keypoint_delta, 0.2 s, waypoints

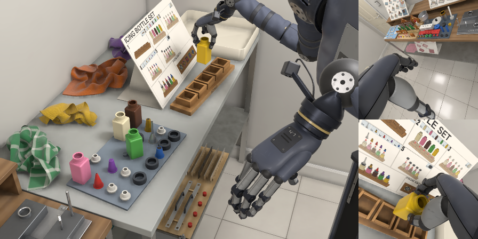R 93 816 1509, 0 100 0, -85 0 52, 38, tips 15 19 124, 23 73 126, 6 72 125, -10 43 56, -22 42 51. L 144 560 524, 0 100 0, 90 0 44, 96, tips 15 12 123, 21 -106 124, 4 -106 125, -13 -107 122, -28 -104 102. Camera 997, 0 62 79, 100 0 0

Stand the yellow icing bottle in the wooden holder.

R531507542489499506515500494t500517496i499491498m500492498r500500500l500500500 L500500500500500501501500498
